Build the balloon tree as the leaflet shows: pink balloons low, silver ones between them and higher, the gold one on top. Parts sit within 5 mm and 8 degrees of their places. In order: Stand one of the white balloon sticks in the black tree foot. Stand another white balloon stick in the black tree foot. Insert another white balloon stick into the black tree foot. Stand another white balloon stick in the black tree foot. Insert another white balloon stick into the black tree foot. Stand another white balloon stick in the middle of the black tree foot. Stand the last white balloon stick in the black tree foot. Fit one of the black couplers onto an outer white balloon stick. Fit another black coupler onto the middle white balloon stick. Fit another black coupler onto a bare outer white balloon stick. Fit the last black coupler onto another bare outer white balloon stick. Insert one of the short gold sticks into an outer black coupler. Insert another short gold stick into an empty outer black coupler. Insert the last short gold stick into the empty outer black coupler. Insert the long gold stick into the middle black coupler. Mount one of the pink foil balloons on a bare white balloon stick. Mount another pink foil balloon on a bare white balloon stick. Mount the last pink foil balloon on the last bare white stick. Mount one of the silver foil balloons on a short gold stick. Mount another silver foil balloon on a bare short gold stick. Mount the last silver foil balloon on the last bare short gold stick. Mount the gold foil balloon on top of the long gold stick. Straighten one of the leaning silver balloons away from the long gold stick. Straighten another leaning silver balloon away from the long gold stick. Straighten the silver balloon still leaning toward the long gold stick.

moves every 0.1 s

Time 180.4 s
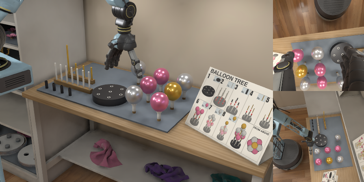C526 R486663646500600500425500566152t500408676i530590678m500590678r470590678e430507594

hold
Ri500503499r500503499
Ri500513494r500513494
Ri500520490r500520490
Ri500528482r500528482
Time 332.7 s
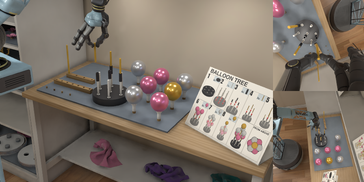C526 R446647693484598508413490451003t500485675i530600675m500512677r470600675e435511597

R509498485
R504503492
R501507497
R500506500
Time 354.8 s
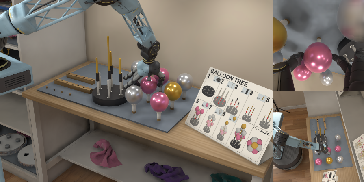C526 R514700687501591542400500502088t500442676i530620661m500553678r470621660e472557585

R500500500
Rt500499500
Rt500502500i500503497m500494500r500502498
Rt500505499i500499501m500489499r500498501
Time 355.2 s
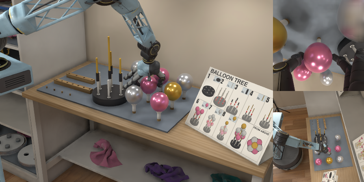C526 R514700687501591542400500502086t500442676i530620661m500551678r470621661e472557585

Rt500507500i500495504m500487499r500494505
Ri500493506m500489499r500493506
Rt500508500i500492506m500488499r500494504
Rt500507500i500493505m500491500r500495503
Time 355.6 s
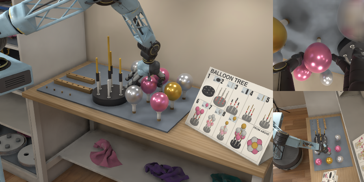C526 R514700687501591542400500502082t500443676i530611668m500549678r470611668e472557585

R500499500t500504500i500497502m500495500r500497502
R500492500t500503500i500502498m500496500r500497502
R500483500t500502500i500507495m500497500r500499500
R500473500t500501500i500509493m500498500r500503498
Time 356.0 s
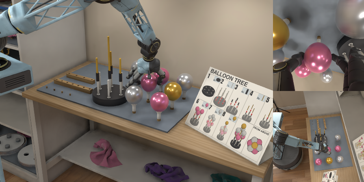C526 R514697687501591542400499502082t500444676i530607671m500549678r470608670e471555585

R500467500i500511492m500499500r500505496
R499459500i500509493r500507495e486473496
R499452500500499500500i500509493m500499500r500506495
R498447500i500506495r500506496
